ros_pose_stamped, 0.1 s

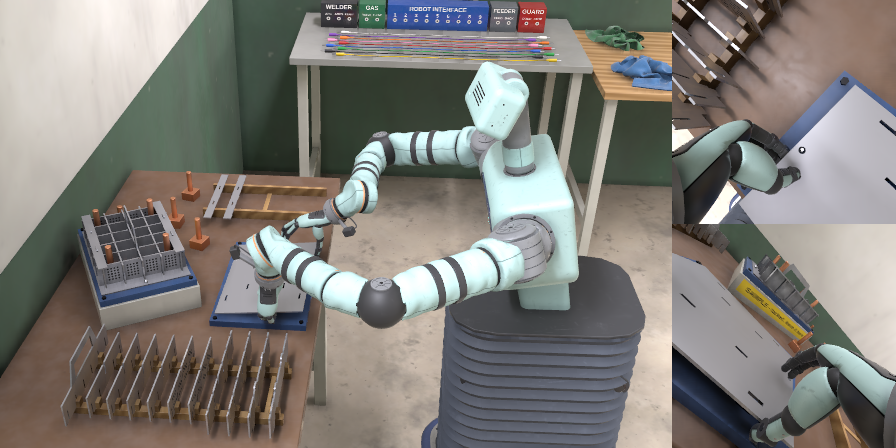R 557 -63 45, 26 -2 -97, 96 -7 26, 70, tips 13 -1 104, 17 81 106, 3 81 105. L 600 168 35, 0 -71 -70, 0 -70 71, 2, tips 14 -33 104, 18 -49 105, 4 -46 105. Base. Camera 353 1553 1105, 6 -85 -52, -100 -8 0
right_pose: {position: {x: 0.5571, y: -0.0627, z: 0.0447}, orientation: {x: 0.726, y: 0.675, z: 0.089, w: 0.095}}
right_gripper: {position: 0.0696}
right_thumb: {thumb_x: 0.0128, thumb_y: -0.0014, thumb_z: 0.1044}
right_index: {index_x: 0.0174, index_y: 0.0808, index_z: 0.1057}
right_middle: {middle_x: 0.0033, middle_y: 0.0808, middle_z: 0.1052}
left_pose: {position: {x: 0.5996, y: 0.1682, z: 0.0349}, orientation: {x: 0.922, y: 0.002, z: -0.001, w: 0.386}}
left_gripper: {position: 0.0017}
left_thumb: {thumb_x: 0.0144, thumb_y: -0.0332, thumb_z: 0.1036}
left_index: {index_x: 0.0183, index_y: -0.0494, index_z: 0.1048}
left_middle: {middle_x: 0.0044, middle_y: -0.0456, middle_z: 0.1052}
base: {forward: 0.0000, left: 0.0000, turn_left: 0.000}

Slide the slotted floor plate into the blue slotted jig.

right_pose: {position: {x: 0.5578, y: -0.0630, z: 0.0449}, orientation: {x: 0.726, y: 0.675, z: 0.089, w: 0.095}}
right_gripper: {position: 0.0680}
right_thumb: {thumb_x: 0.0132, thumb_y: -0.0002, thumb_z: 0.1045}
right_index: {index_x: 0.0174, index_y: 0.0810, index_z: 0.1056}
left_pose: {position: {x: 0.5994, y: 0.1683, z: 0.0351}, orientation: {x: 0.924, y: 0.000, z: -0.001, w: 0.383}}
left_gripper: {position: 0.0000}
left_thumb: {thumb_x: 0.0138, thumb_y: -0.0415, thumb_z: 0.1010}
left_index: {index_x: 0.0169, index_y: -0.0424, index_z: 0.1022}
left_middle: {middle_x: 0.0043, middle_y: -0.0366, middle_z: 0.0997}
base: {forward: 0.0000, left: 0.0002, turn_left: 0.000}
